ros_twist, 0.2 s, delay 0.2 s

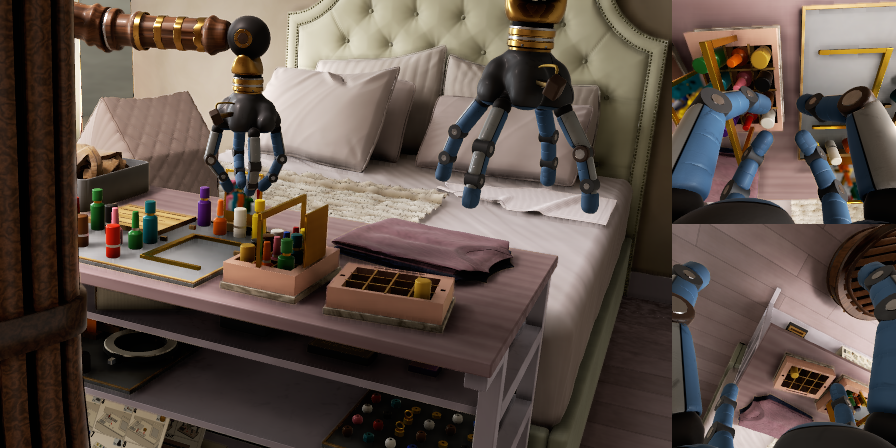R 414 -502 326, 0 0 -100, 0 100 0, 195, tips 0 -110 179, 109 0 179, 0 109 179, -109 0 179. L 542 137 190, 1 -1 -100, -85 52 -1, 47, tips 0 33 179, 33 0 178, -1 -34 178, -33 0 179. Base. Camera -594 -1002 553, 76 60 -26, 64 -77 6

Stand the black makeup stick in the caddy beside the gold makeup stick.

right_twist: {linear: {x: 0.000, y: 0.000, z: 0.000}, angular: {x: 0.00, y: 0.00, z: 0.00}}
right_gripper: {position: 0.195}
right_thumb: {thumb_x: 0.000, thumb_y: 0.000, thumb_z: 0.000}
right_index: {index_x: 0.000, index_y: 0.000, index_z: 0.000}
right_middle: {middle_x: 0.000, middle_y: 0.000, middle_z: 0.000}
right_ring: {ring_x: 0.000, ring_y: 0.000, ring_z: 0.000}
left_twist: {linear: {x: -0.043, y: 0.281, z: -0.023}, angular: {x: -0.02, y: 0.01, z: -0.13}}
left_gripper: {position: 0.047}
left_thumb: {thumb_x: 0.000, thumb_y: 0.000, thumb_z: 0.000}
left_index: {index_x: 0.000, index_y: 0.000, index_z: 0.000}
left_middle: {middle_x: 0.000, middle_y: 0.000, middle_z: 0.000}
left_ring: {ring_x: 0.000, ring_y: 0.000, ring_z: 0.000}
cmd_vel: {linear: {x: 0.000, y: 0.000}, angular: {z: 0.00}}
